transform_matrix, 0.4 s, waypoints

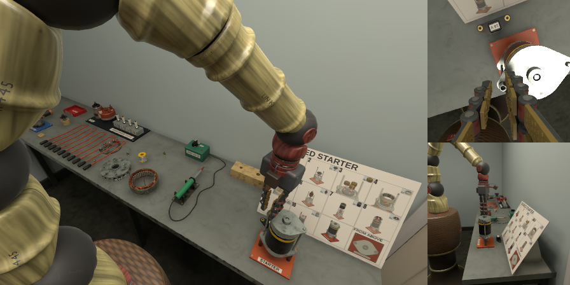R 442 -255 209, 0 1 -100, -26 -97 -1, 19. Base. Camera 40 -297 710, 69 41 -60, 52 -85 2
matrix: 0.966 -0.259 -0.001 0.442 -0.259 -0.966 0.006 -0.255 -0.002 -0.006 -1.000 0.209; gripper: 0.019
base: 0.000 0.000 0.000

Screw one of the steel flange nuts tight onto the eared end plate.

matrix: 1.000 0.029 -0.005 0.441 0.029 -1.000 0.007 -0.257 -0.004 -0.007 -1.000 0.209
